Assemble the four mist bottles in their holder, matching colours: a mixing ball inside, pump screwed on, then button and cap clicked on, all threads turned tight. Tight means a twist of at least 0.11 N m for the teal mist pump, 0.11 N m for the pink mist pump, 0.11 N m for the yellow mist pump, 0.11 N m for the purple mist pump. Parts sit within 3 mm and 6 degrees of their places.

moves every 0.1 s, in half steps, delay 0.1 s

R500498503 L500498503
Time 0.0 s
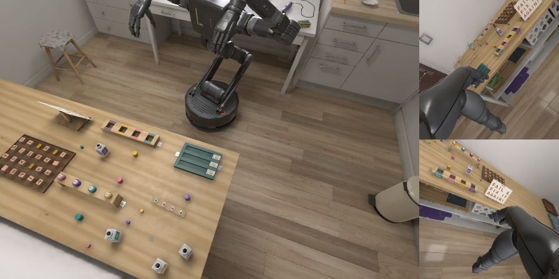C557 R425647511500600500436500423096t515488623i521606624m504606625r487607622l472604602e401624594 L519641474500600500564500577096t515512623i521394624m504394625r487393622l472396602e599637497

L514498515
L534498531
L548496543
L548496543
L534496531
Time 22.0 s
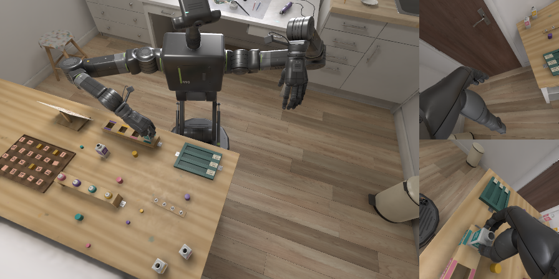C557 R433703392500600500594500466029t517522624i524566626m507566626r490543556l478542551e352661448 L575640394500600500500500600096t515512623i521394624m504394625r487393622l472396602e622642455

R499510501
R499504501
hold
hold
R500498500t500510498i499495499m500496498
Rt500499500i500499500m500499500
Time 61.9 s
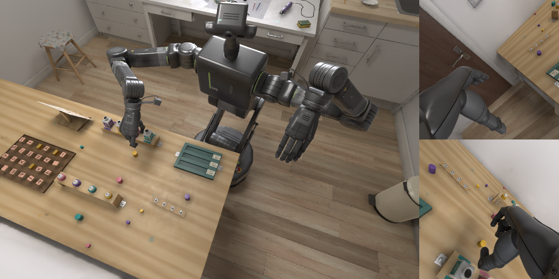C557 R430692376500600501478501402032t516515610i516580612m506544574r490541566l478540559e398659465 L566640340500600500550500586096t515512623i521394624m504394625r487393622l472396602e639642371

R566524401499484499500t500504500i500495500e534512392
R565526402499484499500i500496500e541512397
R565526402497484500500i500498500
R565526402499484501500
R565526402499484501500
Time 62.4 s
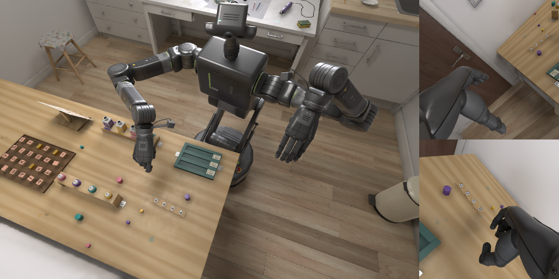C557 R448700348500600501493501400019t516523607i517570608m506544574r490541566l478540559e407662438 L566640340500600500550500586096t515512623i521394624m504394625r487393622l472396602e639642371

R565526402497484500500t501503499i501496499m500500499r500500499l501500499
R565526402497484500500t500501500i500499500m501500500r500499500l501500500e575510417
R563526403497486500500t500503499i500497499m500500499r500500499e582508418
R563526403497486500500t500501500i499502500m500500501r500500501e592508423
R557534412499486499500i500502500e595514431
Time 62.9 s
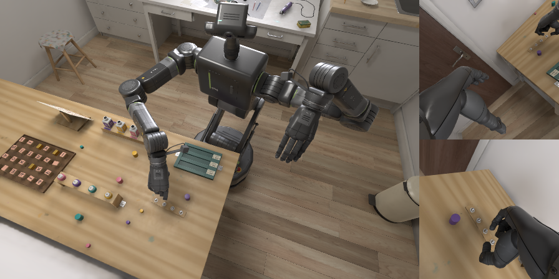C557 R463706325500600501506501400016t517525606i517567607m506544574r490540565l479539559e425665416 L566640340500600500550500586096t515512623i521394624m504394625r487393622l472396602e639642371

R551536420499486499500
R533540445
R518536470497496500500
R505522490e517504492
R499506499
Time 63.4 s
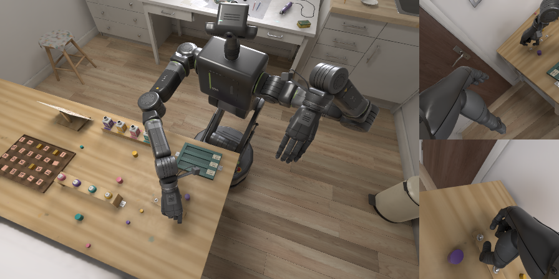C557 R476716305500600501516501401016t517526606i517569607m506544575r490540566l479539559e445669403 L567641340500600500550500586096t515512623i521394624m504394625r487393622l472396602e639641371

R497496503499500501500
hold
hold
hold
hold
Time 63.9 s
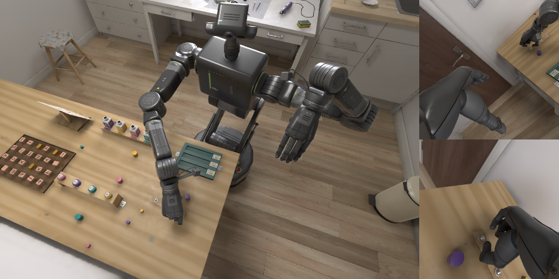C557 R476717305500600500517500401016t517526606i517569607m506544575r490540566l479539559e445668403 L567640340500600500550500586096t515512623i521394624m504394625r487393622l472396602e639642371

R498498504
hold
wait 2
R503508503t500505500i500495500
R506520503
R506526503t501504500
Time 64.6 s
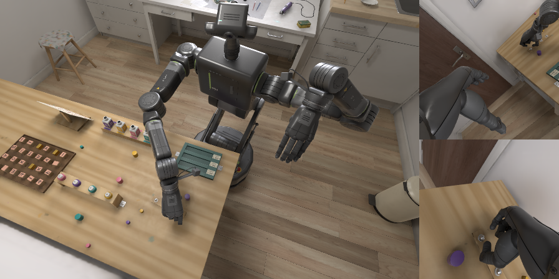C557 R476718305500600500517500401014t517527606i517568608m506544575r490540566l479539559e445669403 L567640340500600500550500586096t515512623i521394624m504394625r487393622l472396602e639642371

R503522503i501495500
R500512503
Rt500501500i501495500
Rt499503500i500495500
Rt500503500i500495500
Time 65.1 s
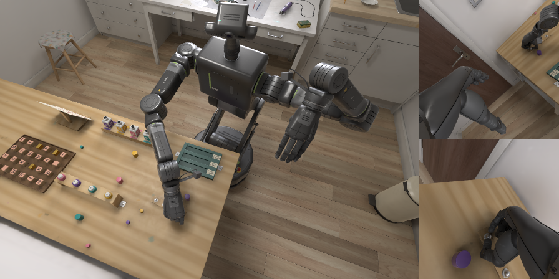C557 R477723305500600500517500401006t518531606i518560608m506544575r490540566l479539559e446671403 L567640340500600500550500586096t515512623i521394624m504394625r487393622l472396602e639642371

Rt500504500i500495500
Ri500495500
Rt500499500i500499500
R500496503t501501498i501497498m500500499r500500499
R500490503t501504497i501496496m500500497r500500497l500500497
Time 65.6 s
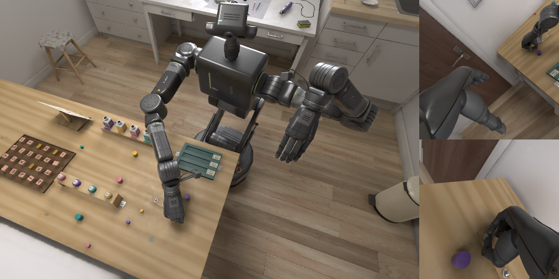C557 R477722305500600500517500401001t517534607i518556609m506544574r490540566l479539559e446671403 L567640340500600500550500586096t515512623i521394624m504394625r487393622l472396602e639642371

R497478506i501496497
R492462518t500505498i501495497m500500497r500500497
R483452535m500500497r500500497l501501498
R472454556m500500497l501501498
R462462574m500500497r500500497l500501498
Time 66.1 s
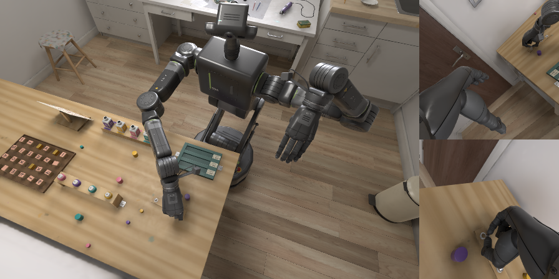C557 R475717308500600500517500401001t518534606i519556608m506544570r490540562l479540556e441669405 L567641340500600500550500586096t515512623i521394624m504394625r487393622l472396602e639642371

R459472582e419486556
R459476582m500500497r500501497l500500498e426486558
R459476582e431488561
R459478582m500500497r500501498l500501498e438492563
R459476582e441492566
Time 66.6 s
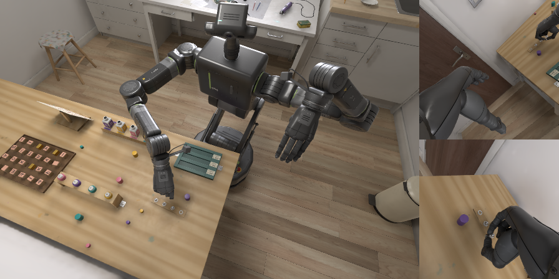C557 R466709326500600499517499401001t518534607i519556608m506544566r490541558l479541553e422665419 L566640340500600500550500586096t515512623i521394624m504394625r487393622l472396602e639642371

R459478585m500501498r500501498e445492567
R460478583e451492570
R459476582e455490572
R459476582e459490573
R459478582e462492576
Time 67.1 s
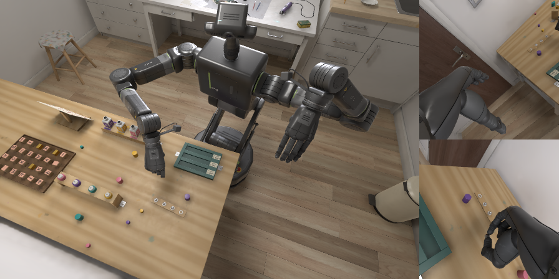C557 R456704346500600499517499401002t518534607i519556608m506545563r490542556l478542552e408663436 L566640340500600500550500586096t515512623i521394624m504394625r487393622l472396602e639642371

R460476581e467490579
R459478582e470490585
R459478582
R459478582
R459478582
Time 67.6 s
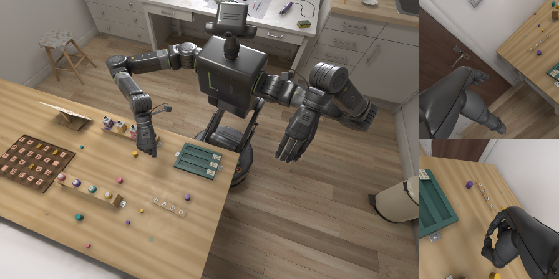C557 R445699367500600499517499401002t518534607i519556608m506545563r490542556l478542552e400661457 L566640340500600500550500586096t515512623i521394624m504394625r487393622l472396602e639642371

R459480582
R459484582
R460490578
R468506565
R478520544
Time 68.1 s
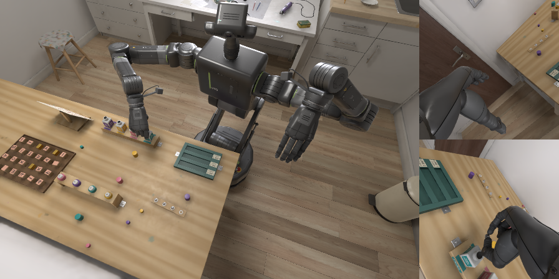C557 R435695387500600499516499401002t518534607i519556608m506545563r490542556l478542552e397660481 L566640340500600500550500586096t515512623i521394624m504394625r487393622l472396602e639642371

R489520521
hold
R500500500
hold
hold
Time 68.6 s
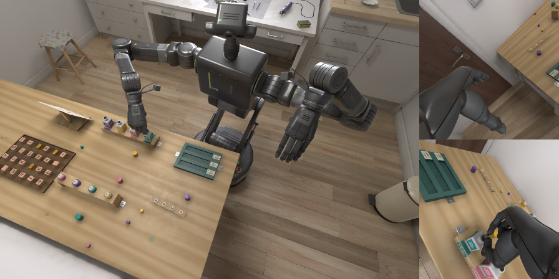C557 R432698392500600500517500401002t518534607i519556608m506545563r490542556l478542552e398661488 L566640340500600500550500586096t515512623i521394624m504394625r487393622l472396602e639642371

hold
hold
R500500500
hold
hold
R500498500
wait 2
R497504500
R497510500
R497514500
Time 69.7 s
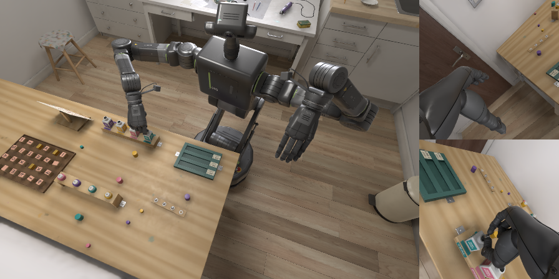C557 R432699392500600500517500401002t518534607i519556608m506545563r490542556l478542552e398661488 L566640341500600500550500586096t515512623i521394624m504394625r487393622l472396602e639642371

R499510501
R499506501
hold
hold
hold
R500496500t500503498i500498499
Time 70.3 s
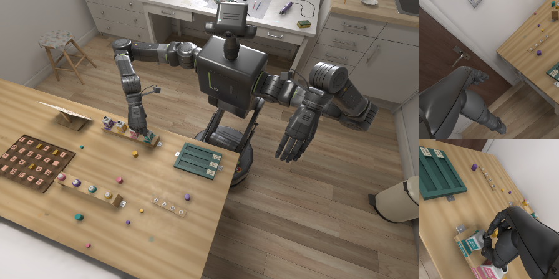C557 R432701392500600500517500401002t518534607i519556608m506545563r490542556l478542552e398661488 L566640341500600500550500586096t515512623i521394624m504394625r487393622l472396602e639642371

Rt499500500i500499500
R500494500t500499500i500501500
R501492499t500498500i500502500
R506478489t501496500i500505500m500500501r500500501l500500501
R514470471t500492501i499510500m500499505r500499504l500500503
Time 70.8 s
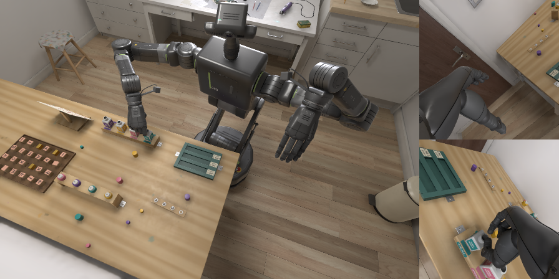C557 R432700392500600500517500401004t518533606i519557608m506545563r490542556l478542552e398661488 L566640341500600500550500586096t515512623i521394624m504394625r487393622l472396602e639642371

R530480432t499492500i498510500m500500506l501498505e495492415
R547502394t499496500m500500506r500499507l500499503e501498374
R554518373m500500506r500499505e511506356
R557524371i500501500r500500504l501498503e524512358
R557526371r500500502l501498503e535512364
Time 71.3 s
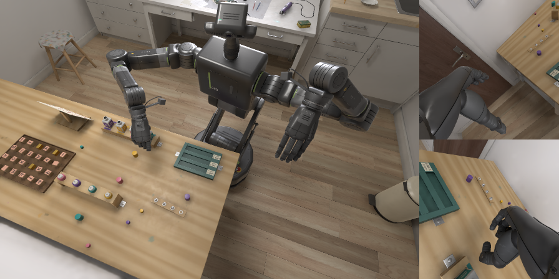C557 R441699370500600500517500401016t517525607i517568608m506544572r490540564l478540556e398661465 L566640340500600500550500586096t515512623i521394624m504394625r487393622l472396602e639642371

R557524371m500500501l501499503e546512370
R556524372r500500501e557512376
R557524373e567512381
R556526372e579512386
R556528372e591512392
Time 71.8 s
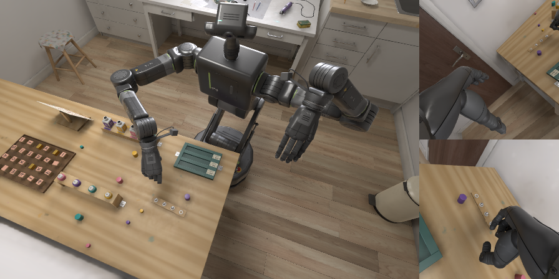C557 R456705337500600501517501401016t517525607i517568608m506544574r490540566l479539559e411663432 L566641340500600500550500586096t515512623i521394624m504394625r487393622l472396602e639642371

R553530378e599514401
R550538389e605518411
R534544419e584520438
R520542454497500500500
R503528483
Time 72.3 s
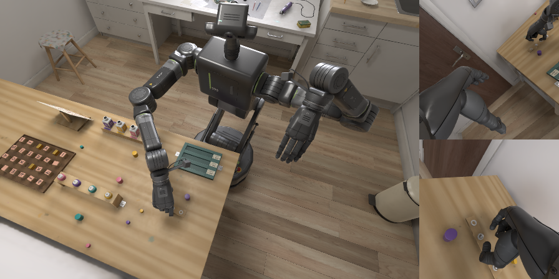C557 R467713311500600501517501401016t517525607i517568608m506544574r490540566l479539559e434667408 L567640340500600500550500586096t515512623i521394624m504394625r487393622l472396602e639642371

R499510496
hold
hold
R500498503
hold
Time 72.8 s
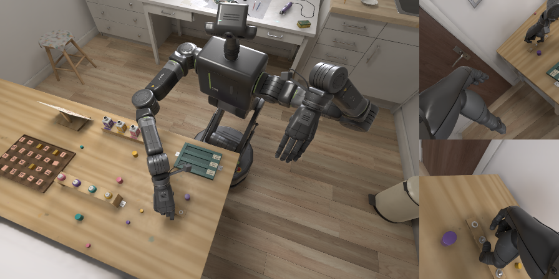C557 R468717309500600500517500401016t517525607i517568608m506544574r490540566l479539559e437669407 L566640340500600500550500586096t515512623i521394624m504394625r487393622l472396602e639642371

hold
R498496504
hold
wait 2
R498510504t500503500i500497500
R498522504t501505500i501495500
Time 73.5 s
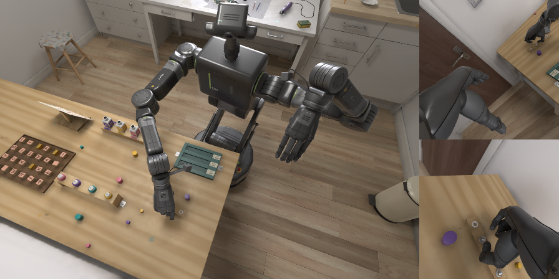C557 R468717309500600500517500401016t517525607i517568608m506544574r490540566l479539559e437669407 L567640340500600500550500586096t515512623i521394624m504394625r487393622l472396602e639642371

R498528504i501495500
R499522501t500503500i500495500
R500512503i500495500
Rt500502500i501495500
R500498503t500503500i501495500
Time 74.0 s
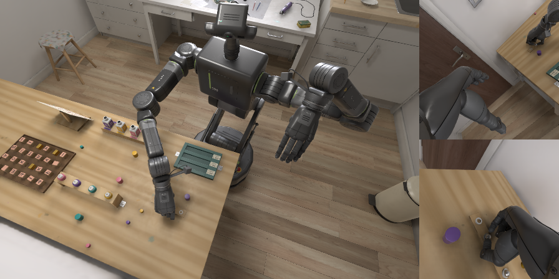C557 R468723309500600500517500401007t517531607i518561608m506544574r490540566l479539559e437672407 L566641340500600500550500586096t515512623i521394624m504394625r487393622l472396602e639642371

Rt500504500i501495500
Ri500495500
Rt500503499i500499499
Rt500500498i500498498
R499496501t501503498i501495497m500500497r500500497l500501498
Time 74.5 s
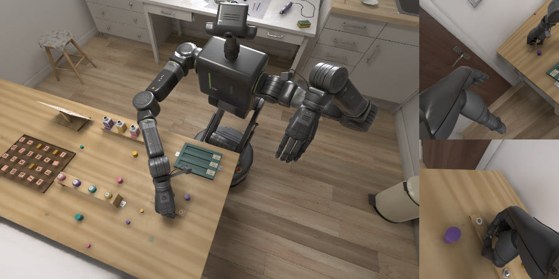C557 R468723309500600500517500401001t517534607i519556609m506544574r490540566l479539559e437672407 L567640340500600500550500586096t515512623i521394624m504394625r487393622l472396602e639642371

R499488501t501503498i501495497l501500497
R498476504t501505498i501495498m500500497r500500497
R492462515500498500500t500504498m500500497r500500497l500500498
R483454532500494500500t499502499i500497499m500500497r500500497l500500498
R471458551500492500500m500500497
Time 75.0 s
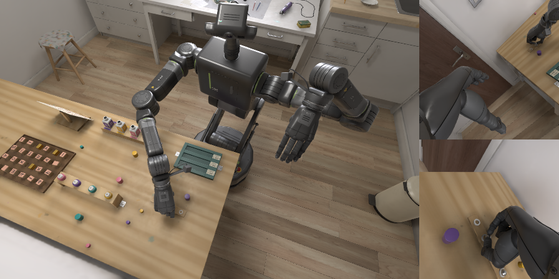C557 R467719310500600500517500402001t518534607i519556608m507544570r490540562l479539556e436670408 L567641340500600500550500586096t515512623i521394624m504394625r487393622l472396602e639642371

R459466568500490500500r499501498l500501499e433486551
R456472576500488500500e430488560
R455474577500486500500e432492565
R457478578501486499500t500503498i501496497e441498563
R456478576501486499500i501495497m500500499r500501499l500500499e445496564
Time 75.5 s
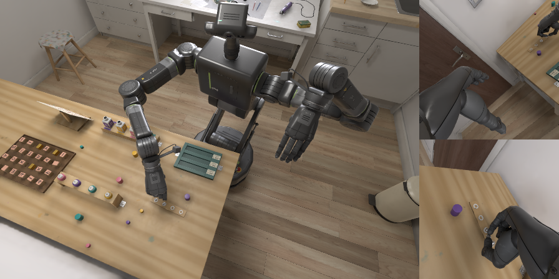C557 R458711325499600499526499403001t517534607i518556609m507544567r490541560l479540554e420667421 L566640340500600500550500586096t515512623i521394624m504394625r487393622l472396602e639642371

R455480577501486499500t500504498m500500498r500501498l500501498
R455480577501488499500i501494497m500500497
R455478577501488499500r500501498l500501498
R455478577500488500500m500501498r500501498
R455478577500486500500
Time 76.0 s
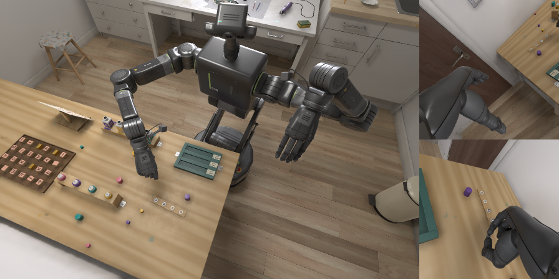C557 R447706344500600500537500407001t517534607i519556608m507544564r490542558l478541552e407667438 L566640340500600500550500586096t515512623i521394624m504394625r487393622l472396602e639642371

R455480577501486501500
R456478576501486499500e475488573
R456478576501488499500
R455478577500488500500
R456480579500488500500i501495497
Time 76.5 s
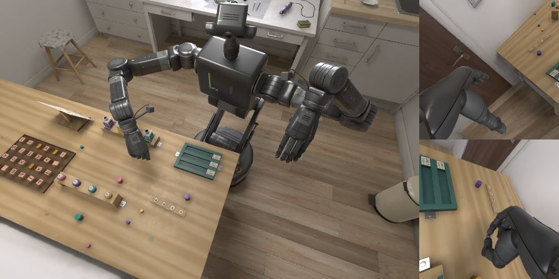C557 R436701363500600499547499412002t517534607i519556609m507545563r490543556l478542551e400665457 L566640340500600500550500586096t515512623i521394624m504394625r487393622l472396602e639642371

R455480577501486499500
R456480576503486500500i501494497
R455480577501488501500
R455480577500488500500i501495497
R455486577501488499500t500503498
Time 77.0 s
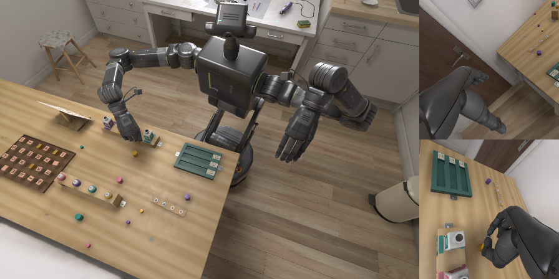C557 R426697380500600500556500417002t517534607i519556609m507545563r490543556l478542551e398664476 L566640340500600500550500586096t515512623i521394624m504394625r487393622l472396602e639642371

R456492573501488499500i501496497m500500501r500500501l501500501
R467510558500490500500t500502499m500499502r500499502l501499501
R477522540500492500500i501496498m500499503l501499502
R489520521m500499503r500499502
Rr500500502l500499502
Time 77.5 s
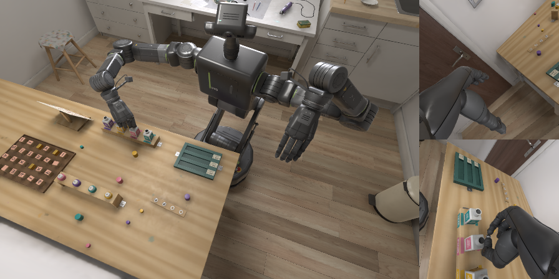C557 R416696397500600499563499423002t517534607i519556608m507544565r490542558l479541552e399663490 L566640341500600500550500586096t515512623i521394624m504394625r487393622l472396602e639642371

hold
hold
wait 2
R501498499
hold
hold
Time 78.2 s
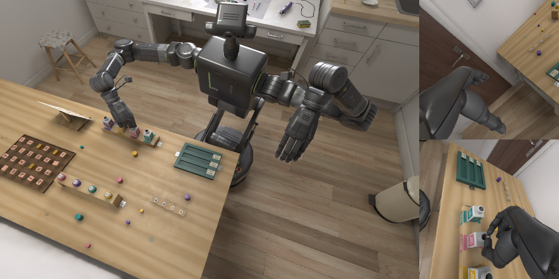C557 R415698399500600500564500423001t517534607i519555609m507544567r490542560l478540555e399663491 L566640341500600500550500586096t515512623i521394624m504394625r487393622l472396602e639642371

hold
R501504499
R503510497
R503514497
R501514499
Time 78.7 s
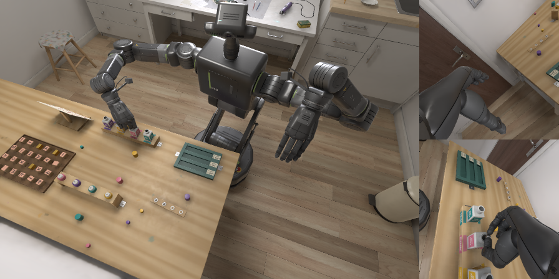C557 R415699398500600500564500423001t517534607i519555609m507544567r490542560l478540555e399664491 L566640341500600500550500586096t515512623i521394624m504394625r487393622l472396602e639642371

R500508500
hold
hold
Rt500501499i500497498m500500501
R501496501i500499500
R501494501t500499500i500501500m500500499
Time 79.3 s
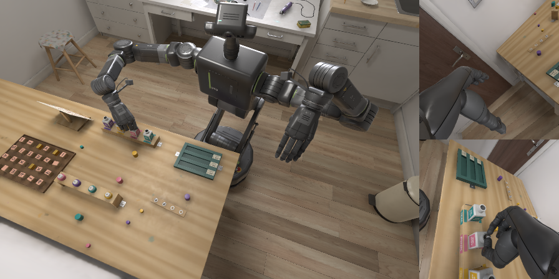C557 R415701398500600500564500423001t517534607i519555609m507544567r490542560l478540555e399664491 L566640341500600500550500586096t515512623i521394624m504394625r487393622l472396602e639642371

R500492500t500498500m500500499e500494500
R503478492500502500500t500497500i500502499e498490489
R512468475500504500500t500493501i499509499m500500503r500500502l500500502e495490474
R531478442500510500500t500491501i499512499m500500505r500498503l501499503
R549498408500516500500t500495501i499510500m500500506r500499504
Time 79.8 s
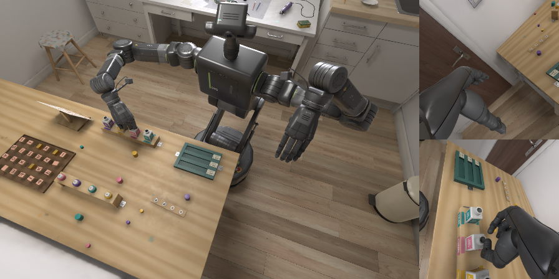C557 R416698397500600500563500423005t517531607i519557608m507544567r490542560l478540555e398663489 L566640341500600500550500586096t515512623i521394624m504394625r487393622l472396602e639642371

R558514389500520500500t500499499i499505500r500499503l501499502
R561518383500520500500r500500502l500500502
R563520382499522501500m500500501r500500502e513506387
R563520382499522501500e520502386
R561522383499522501500e528502386
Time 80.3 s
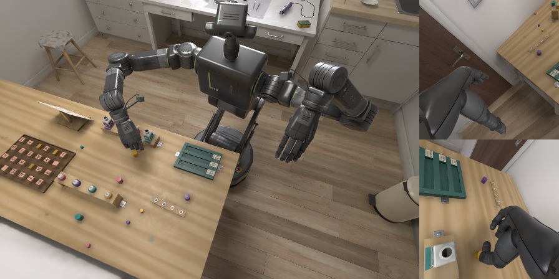C557 R430700370500600501550500414016t517525607i517569608m507543573r490540565l479539559e399665464 L566640340500600500550500586096t515512623i521394624m504394625r487393622l472396602e639642371

R561524383499520501500e538506385
R561520383497520500500e547504389
R561522383497522500500e558504389
R560522385499522501500e566504392
R558524386499522501500e578504395
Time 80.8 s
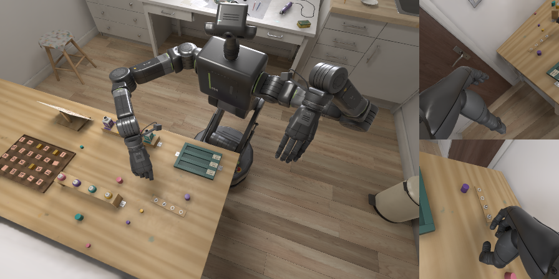C557 R445706340501600501534500406016t517525606i517569608m507543574r490540566l479539559e409666435 L566640340500600500550500586096t515512623i521394624m504394625r487393622l472396602e639642371

R557530390499520501500e584506403
R551534401497518500500e585508416
R535540432499514501500
R518538464
R505524487497504500500
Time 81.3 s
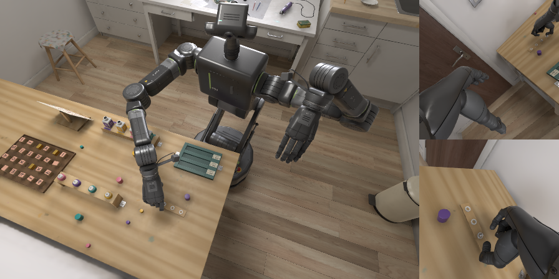C557 R458713316500600501520501402016t517525606i517569608m507543574r490540566l479539559e428667413 L567641340500600500550500586096t515512623i521394624m504394625r487393622l472396602e639642371

hold
hold
hold
hold
hold
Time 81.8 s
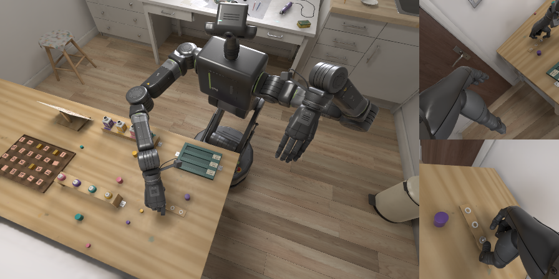C557 R459717313500600500517500401016t517525606i517569608m507543574r490540566l479539559e430669412 L566640340500600500550500586096t515512623i521394624m504394625r487393622l472396602e639642371

hold
R498498504
hold
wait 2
R498510504t500505500i500495500
R498520504
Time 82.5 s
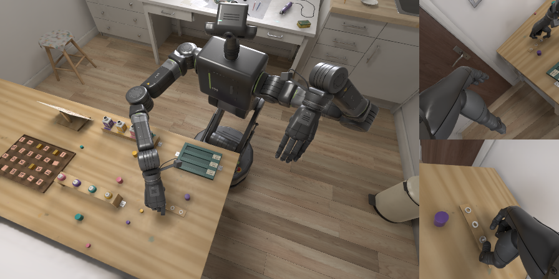C557 R459717313500600500517500401016t517525606i517569608m507543574r490540566l479539559e430669412 L567640340500600500550500586096t515512623i521394624m504394625r487393622l472396602e639642371

R497526506i500495500
R497522503i500495500
Rt500501500i501495500
Rt500502500i501495500
Rt500503500i500495500
